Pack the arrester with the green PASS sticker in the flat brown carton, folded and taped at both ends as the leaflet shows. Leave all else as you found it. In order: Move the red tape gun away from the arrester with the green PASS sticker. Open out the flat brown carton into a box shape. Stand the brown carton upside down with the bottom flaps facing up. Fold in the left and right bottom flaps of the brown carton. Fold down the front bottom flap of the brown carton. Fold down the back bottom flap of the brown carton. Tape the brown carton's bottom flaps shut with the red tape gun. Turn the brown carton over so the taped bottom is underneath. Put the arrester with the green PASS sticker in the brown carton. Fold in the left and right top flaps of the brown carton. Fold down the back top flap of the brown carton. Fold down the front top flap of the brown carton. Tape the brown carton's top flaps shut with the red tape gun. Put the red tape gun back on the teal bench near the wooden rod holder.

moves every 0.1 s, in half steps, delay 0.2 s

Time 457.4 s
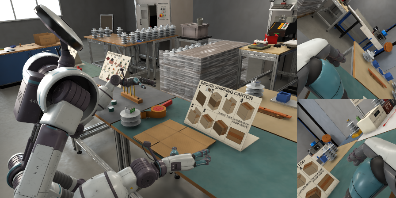C524 R534656459544527586590490457119t521487652i530630654m506630655e382670385 L494653656582521447449484415119t521513652i530370654m506370654e360702604

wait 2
L502496498
L506490496502502500500
L510484493504504500500
L514480491508506498500e505490524
L519472487508506498500e506486530
L523466485510508499500e510482537
L525460483512510499500e514478539
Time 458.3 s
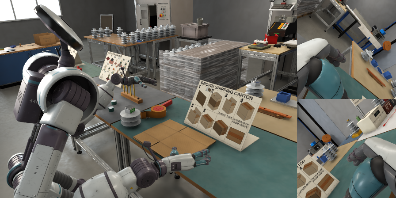C524 R534656459544527586590490457119t521487652i530630654m506630655e382670385 L496650654581522445447487416119t521513652i530370654m506370654e361701606

L527458479514510499500e516476545
L529452477514512499500e518472549
L529450473516512499500e517468555
L529446471518514499500e517462559
L527446471520514499500e517458563
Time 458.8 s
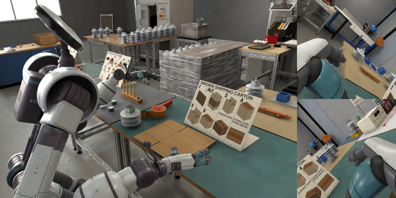C524 R534656459544527586590490457119t521487652i530630654m506630655e382670385 L502641650576528442440496420119t521513652i530370654m506370654e364695617

L528444469522514501500e517452565
L526446469522514501500e515446567
L524446469524514501500e515442569
L521450471524514501500e511438569
L518450471526514503500e511432569
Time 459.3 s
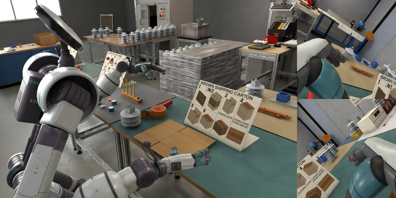C524 R534655459544527586590490457119t521487652i530630654m506630655e382670385 L509628642569539439431509428119t521513652i530370654m506370654e369684633

L515452475528514503500e507424568
L511458479528512503500e503422568
L507462482528512505500e499418566
L503466488528510507500e495414564
L500466494528508507500e491410562
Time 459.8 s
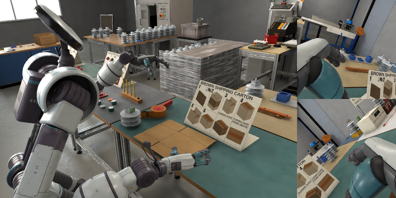C524 R534656459544527586590490457119t521487652i530630654m506630655e382670385 L514616635560556443422524442119t521513652i530370654m506370654e371663653

L496472500526508507500e485410557
L492474504526506507500e481408551
L487474511526504507500e476406547
L483478517526504509500e472408543
L479480525524502509500e470410537
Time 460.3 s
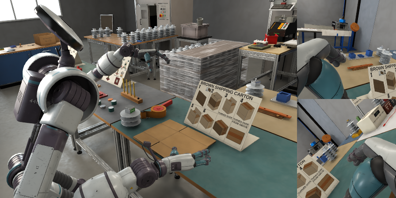C524 R534656459544527586590490457119t521487652i530630654m506630655e382670385 L513610634552571453417530453119t521513652i530370654m506370654e368645665

L476482531524500509500e464410532
L472482535522498509500e463416526
L470484539521498511500e461420522
L466484542519496511500e457420518
L464484548518496509500e451422514
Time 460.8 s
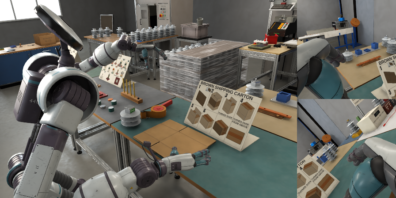C524 R534656459544527586590490457119t521487652i530630654m506630655e382670385 L508606641546583468414532460119t521513652i530370654m506370654e360622673

L459486550516494509500e447430509
L455486554516492509500e448436505
L453486554514492509500e444442503
L451486556512492507500e444450499
L449488555510492507500e444454495
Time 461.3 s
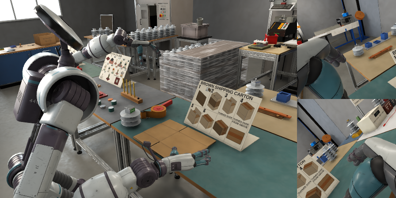C524 R534656459544527586590490457119t521487652i530630654m506630655e382669385 L498602654540590484413531461119t521513652i530370654m506370654e348604677

L449488553510492507500e444458493
L449492551508490506500e448460491
L449494549506490506500e450466489
L450490547506490504500e448474489
L450492544506492504500e455476488
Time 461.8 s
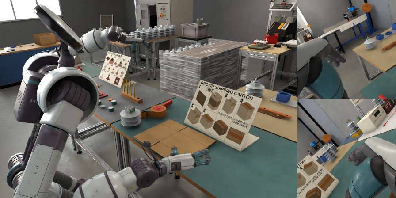C524 R534656459544527586590490457119t521487652i530630654m506630655e382669385 L484600669535593495415530457119t521513652i530370654m506370654e332591675

L452500540504492504500e456486490
L454490538502492502500e459480488
L456504536502492504500e463490488
L460492532502494502500e467490488
L465502526502494502500e470494490
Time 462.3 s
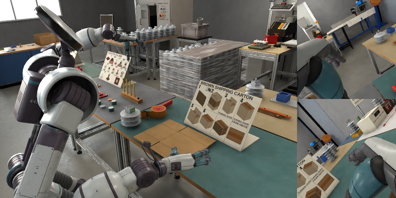C524 R534656459544527586590490457119t521487652i530630654m506630655e382670385 L473599679532595500417529452119t521514652i530370654m506370654e322588672

L469500522500496502500e474498493
L473500521500496502500e478498493
L477502517500496502500e482500493
L481500513e486500493
L486500509500498500500e490500495
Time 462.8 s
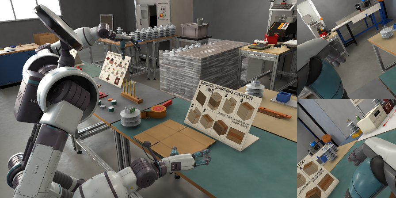C524 R534656459544527586590490457119t521487652i530630654m506630655e382669385 L464598686531595503419528449119t521514652i530370654m506370654e314586670

L490500507500498500500e492500496
Le498498498
hold
hold
hold
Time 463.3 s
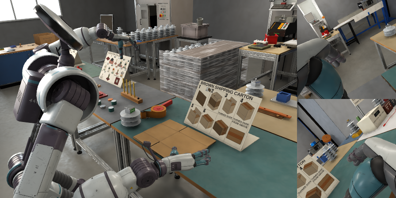C524 R534656459544527586590490457119t521487652i530630654m506630655e382669385 L461598688531595503420528447119t521514652i530370654m506370654e312586669

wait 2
R502498500
R504496502498500498500
R508492502
R510488505496498496500
R514482505496498496500
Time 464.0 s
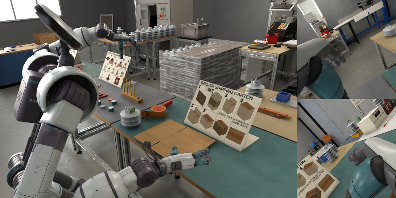C524 R535655459544527586590489458119t521487652i530630654m506630655e383670385 L461598688531595503420528447119t521514652i530370654m506370654e312586669

R518478505494498494500
R522472507492498492500
R524468509492498492500
R527464511493498490500
R529460512491498490500
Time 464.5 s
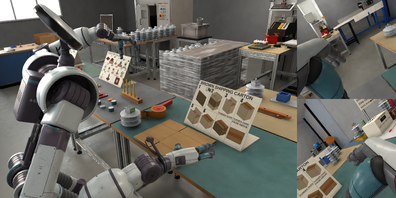C524 R539650461544529585590482460119t521487652i530630654m506630655e388670383 L461598688531595503420528447119t521514652i530370654m506370654e312586669

R531456514489498487500
R531456518489496487500
R533454522489496487500e564510495
R533456528489496489500e568512497
R532462534489494489500e570510502
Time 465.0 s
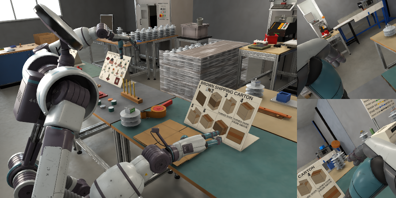C524 R546640464544532584589470465119t521487652i530630654m506630655e401671382 L461598688531595504420528447119t521514652i530370654m506370654e312586669

R532470544488492491500
R529486556488490495500
R522506571488488501500e574506508
R514528589488482505500e573508514
R505544602488478509500e571508518
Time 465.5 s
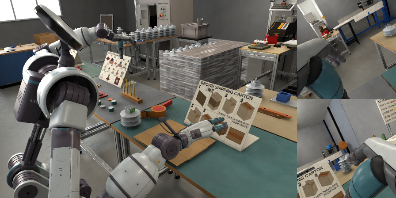C524 R554633475541538583588461474119t521487652i530630654m506630655e419672381 L461598688531595504420528447119t521514652i530370654m506370654e312587669

R497548606490476509500e569504518
R493538604490476507500e569502518
R491520598492476502500e569500518
R494496588494476496500e571496520
R496478580496478492500e569496522
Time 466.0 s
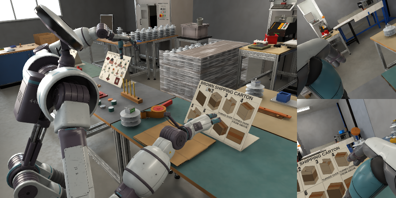C524 R553643503521548585594465497119t521487652i530630654m506630655e440674386 L461598688531595504420528447119t521514652i530370654m506370654e312587669

R498462572499478488500e569494524
R499454568499480486500e567494523
R499450564499480484500e567492525
R499450562501482484500e565494527
R497454562501482484500e562494531 Le498494498
